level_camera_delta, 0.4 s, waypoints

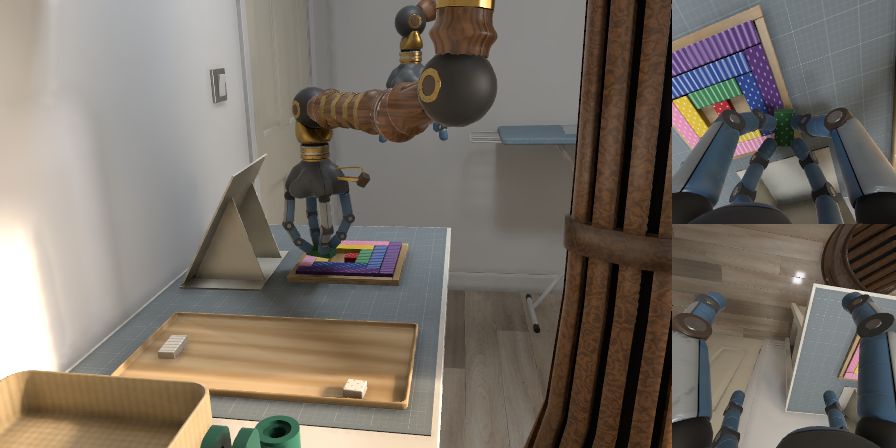R 195 243 1654, 0 100 0, -74 0 -67, 195, tips 0 -110 179, 109 0 179, 0 109 179, -109 0 179. L -51 406 1216, 0 100 -1, 27 -1 -96, 34, tips 0 27 178, 27 -1 178, 2 -27 179, -27 2 178. Base. Camera 490, -1 29 96, 100 4 0

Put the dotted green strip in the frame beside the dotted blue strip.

R500500500500500500500t500500500m500500500 L539510550499471500485t500499499i498501499m498503498r504498498 B500500500
